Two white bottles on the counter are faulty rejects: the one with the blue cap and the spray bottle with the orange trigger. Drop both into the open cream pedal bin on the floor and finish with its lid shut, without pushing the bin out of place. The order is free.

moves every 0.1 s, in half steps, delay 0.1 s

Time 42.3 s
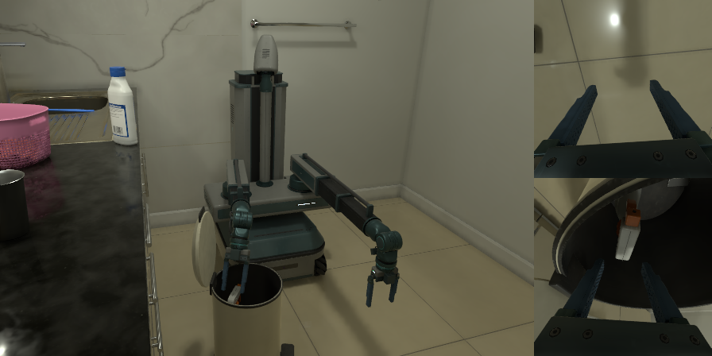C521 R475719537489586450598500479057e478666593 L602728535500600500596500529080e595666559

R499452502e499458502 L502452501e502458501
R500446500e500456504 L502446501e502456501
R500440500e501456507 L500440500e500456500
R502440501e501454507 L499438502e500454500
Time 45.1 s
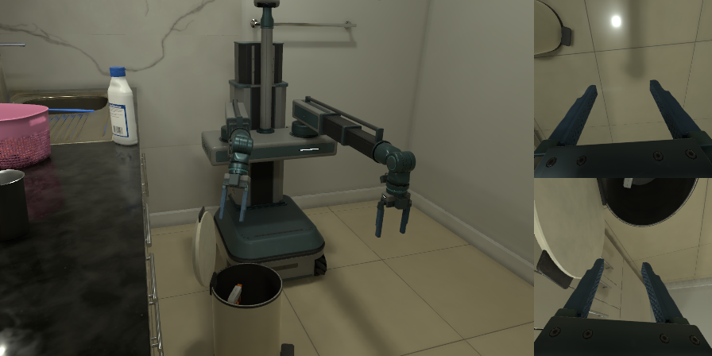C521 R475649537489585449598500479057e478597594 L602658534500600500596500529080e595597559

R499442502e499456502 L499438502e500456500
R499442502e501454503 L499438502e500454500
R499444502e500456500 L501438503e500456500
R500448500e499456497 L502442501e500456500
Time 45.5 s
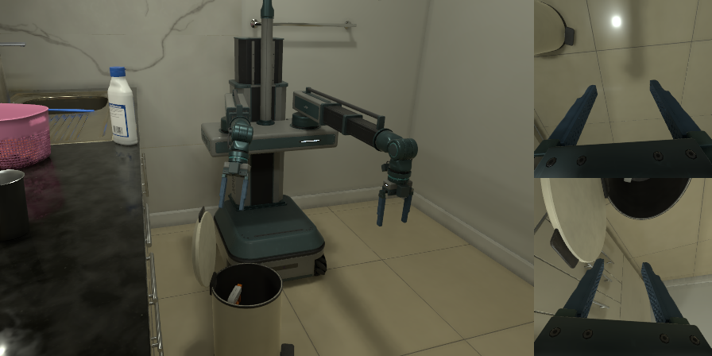C521 R475639537488585449598500478057e478587594 L602648534500600500596500529080e595587559

R500454500e498456495 L500448500e500456500
R500462500e498460495 L499458502e500460500
R501470503e499474497 L499470502e500474500
R501482503e499484502 L500482500e500484500
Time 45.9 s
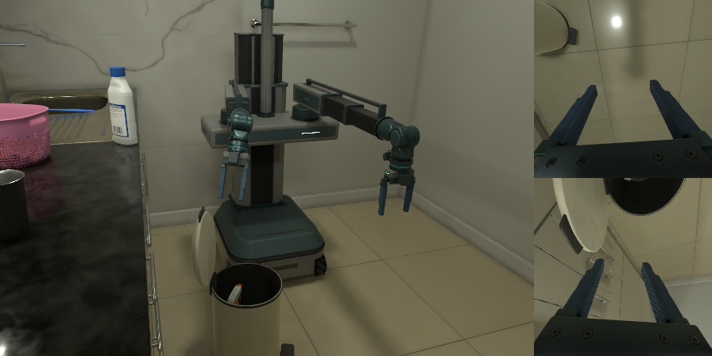C521 R475631537489586450598500478057e478577593 L602640535500600500596500529080e595577559

R499488502e500492500 L500488500e500492500
R500494500
hold
hold
hold
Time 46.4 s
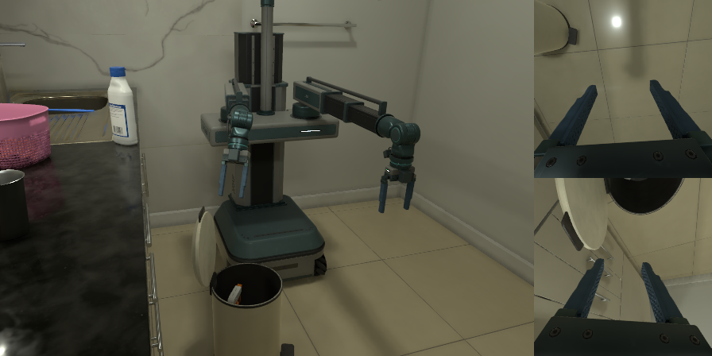C521 R475629537489586450598500479057e478575593 L602638534500600500596500529080e595575559

R499496502
R499490502 L501490503
R499482502e500486500 L501482503e500486500
R499474502e500478500 L499474502e500478500
R499470502e500474500 L500470500e500474500
R500462500e500466500 L500462500e500466500
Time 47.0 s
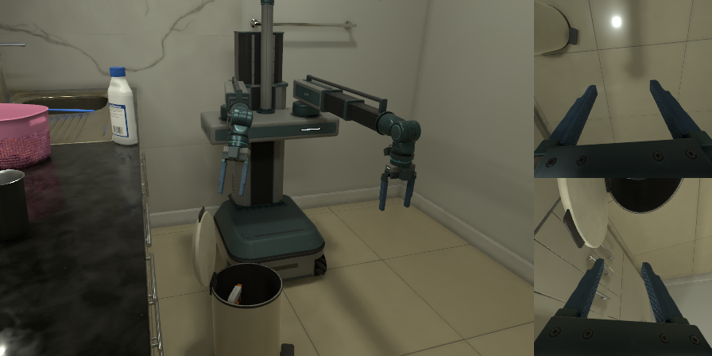C521 R475627537489586450598500478057e478572593 L602635535500600500596500529080e595572559

R502456501e500460500 L499456502e500460500
R501450503e501456503 L499448502e500456500
R499444502e501456507 L499444502e500456500
R499438502e502454510 L500436500e500454500
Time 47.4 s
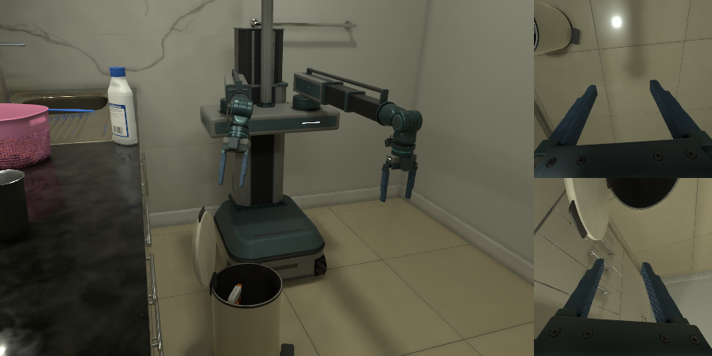C521 R475618537489586450598500479057e478564593 L602627535500600500596500529080e595564559

R499440502e501456507 L500438500e500456500
R499442502e501456503 L501438503e500456500
R500444500e500456500 L501440503e500456500
R500442500e500456500 L499438502e500456500
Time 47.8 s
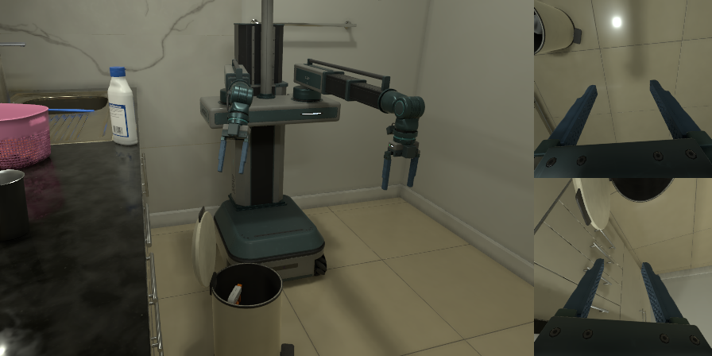C521 R475608537489585449598500479057e478554594 L602617534500600500596500529080e595554559

R501444503e499454502 L500438500e500454500
R501444503e499456502 L499438502e500456500
R499444502e500456500 L499440502e500456500
R499444502e500456500 L499438502e500456500
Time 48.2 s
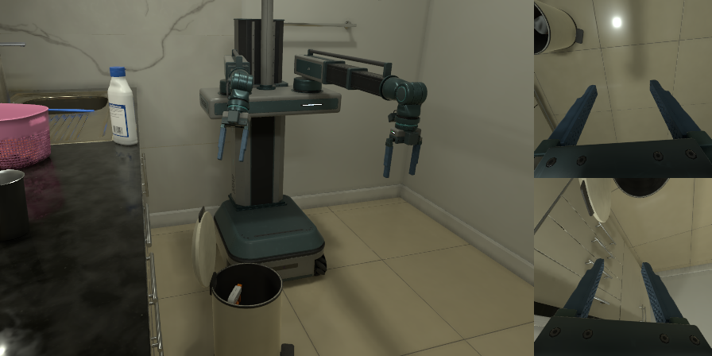C521 R475598537489585449598500479057e478544594 L602607534500600500596500529080e595544559

R499444502e499456502 L500438500e500456500
R500442500e499454502 L502438501e500454500
R500442500e501454503 L501438503e500454500
R499442502e501456503 L499438502e500456500
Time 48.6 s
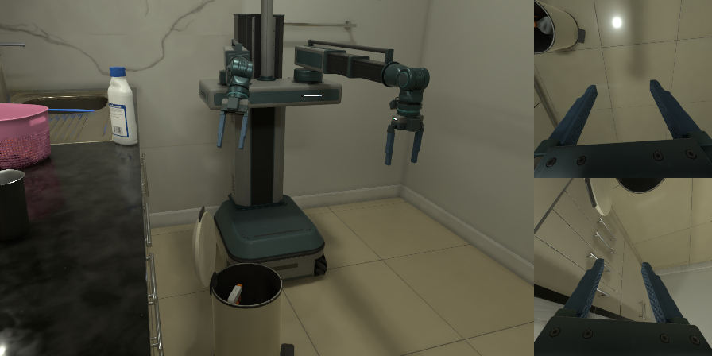C521 R475588537489585449598500479057e478534594 L602597534500600500596500529080e595534559

R501442503e500456504 L499436502e500456500
R501444503e500456500 L499438502e500456500
R499444502e500456500 L499440502e500456500
R499444502e500456500 L499438502e500456500
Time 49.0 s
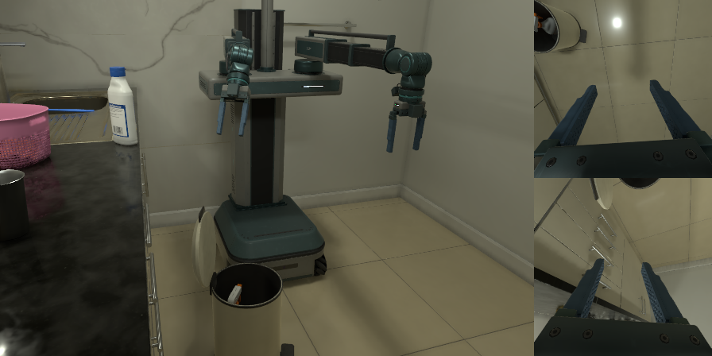C521 R475578537489585449598500479057e478524594 L602587534500600500596500529080e595524559

R499444502e499454502 L499438502e500454500
R499444502e500456500 L501440503e500456500
R499440502e501454503 L502436501e501454498
R499442502e501456503 L502438501e501456498
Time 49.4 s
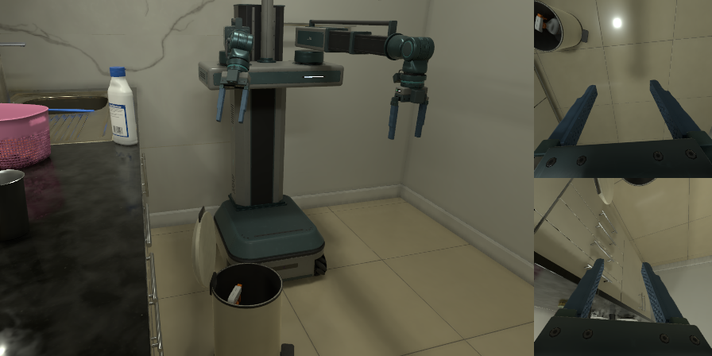C521 R475568537489585449598500479057e478514594 L602577534500600500596500529080e595514559

R502442501e502456501 L499438502e500456500
R502446501e500456500 L499440502e500456500
R499442502e499454502 L499436502e500454500
R499444502e499456502 L499438502e500456500
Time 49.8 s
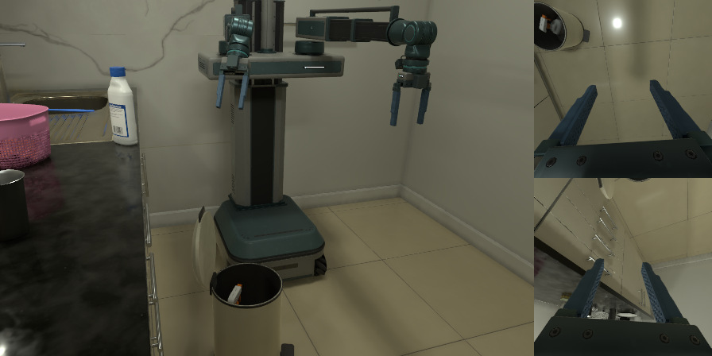C521 R475558537489585449598500479057e478504594 L602567534500600500596500529080e595504559

R499444502e499456502 L499438502e500456500
R499442502e499456502 L499438502e500456500
R499444502e499456502 L499440502e500456500
R501446503e500456500 L501440503e500456500
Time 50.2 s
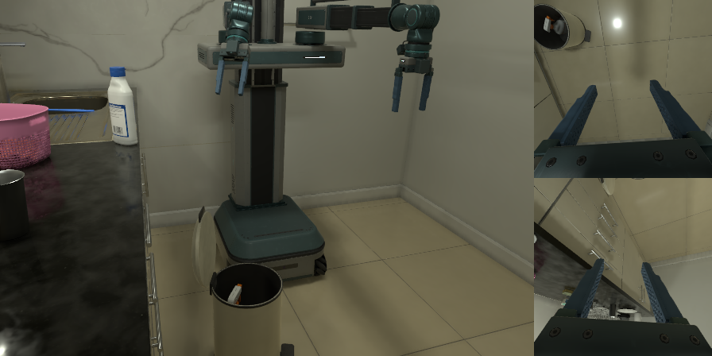C521 R475548537489585449598500479057e478494594 L602557534500600500596500529080e595494559

R501450503e499456497 L501446503e500456500
R499456502e498456495 L501452503e500456500
R499464502e498466495 L499462502e500466500
R499476502e499478497 L499474502e501478498
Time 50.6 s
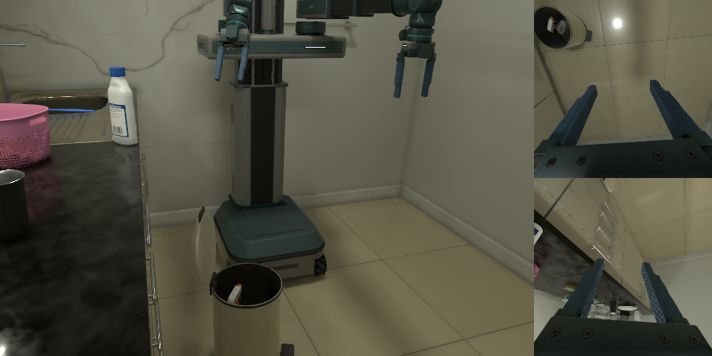C521 R475538537489586450598500479057e478484593 L602547535500600500596500529080e595484559

R501484503e500488500 L500484500e501488498
hold
hold
hold
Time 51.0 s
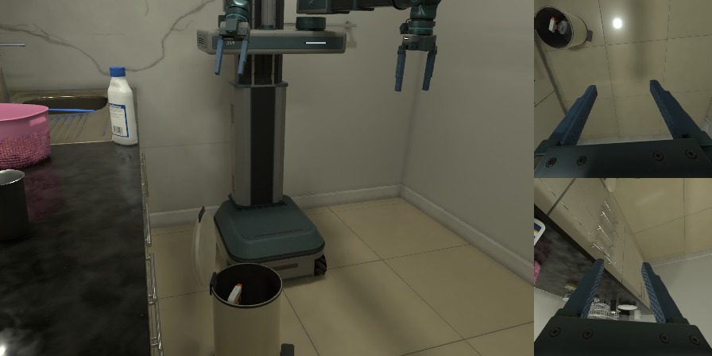C521 R475535537489586450598500479057e478481593 L602544534500600500596500529080e596481559

R487496502500500500523
R472496505500502500500
R450498509500504500500
R430498512501506498500
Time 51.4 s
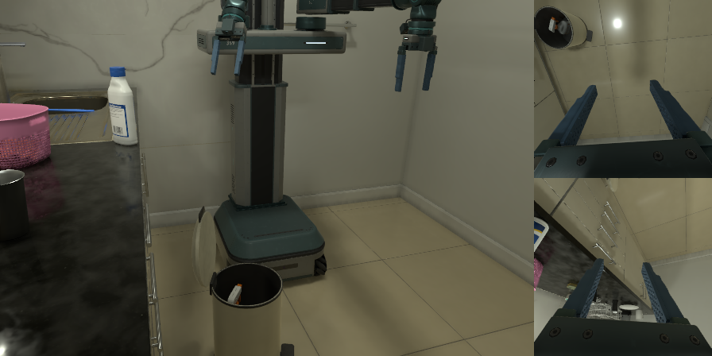C521 R471535537488586450597500478065e476481593 L602544534500600500596500529080e596481559

R410498515501508498500
R396500517503508499500
R391500517503508499500
R393500517502508501500
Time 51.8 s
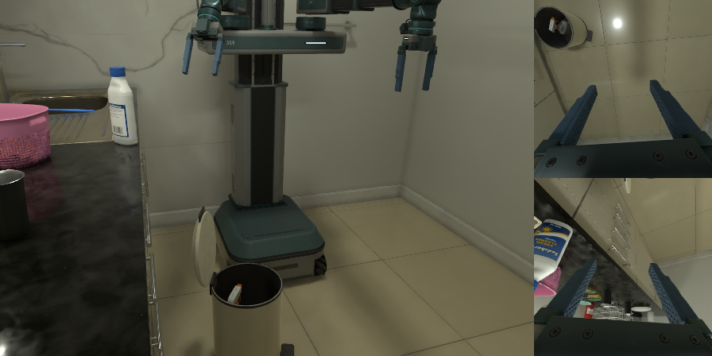C521 R451536540487587452596499473080e462481595 L602544534500600500596500529080e596481559

R392498519502510501500
R390500518502510501500
R391500517503510499500
R394500516503508499500
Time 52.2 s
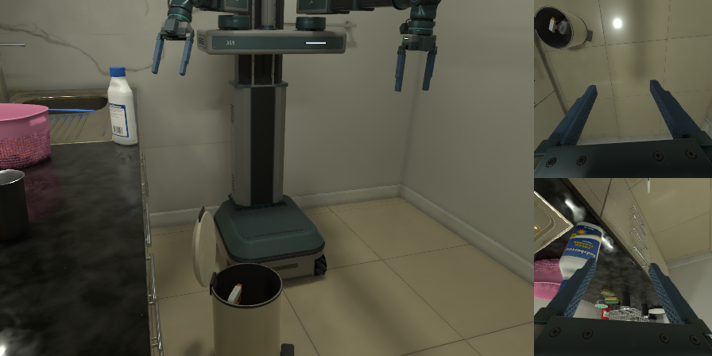C521 R428536542484588455594499466080e445481596 L602544534500600500596500529080e596481559

R406498515502508501500
R420498514502508501500
R441498512
R462498507
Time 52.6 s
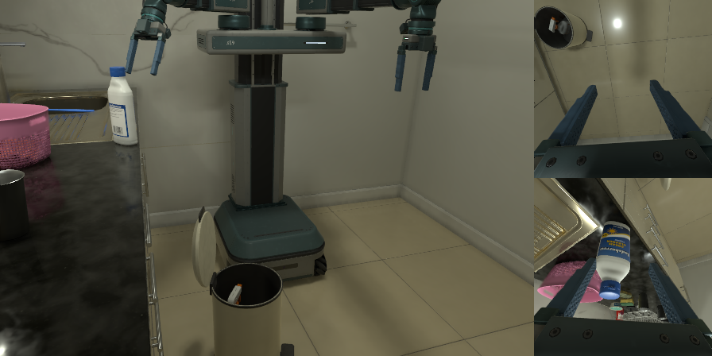C521 R409537545482588457592499461080e430481595 L602544534500600500596500529080e596481559

R484496505
R495496504500502500500
hold
hold
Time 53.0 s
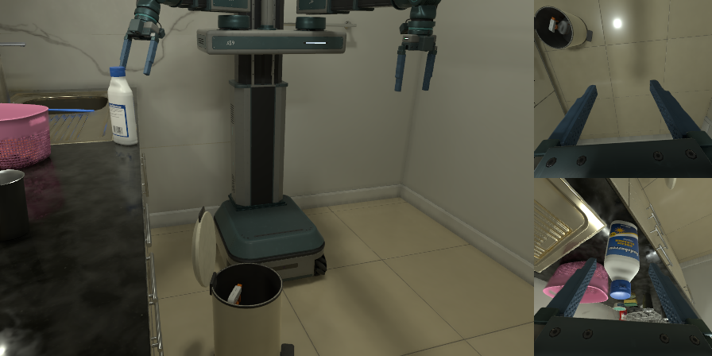C521 R405537545482589457592499461080e426481595 L602544534500600500596500529080e596481559

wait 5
R498496495
R494496486
R487496473
R482496465
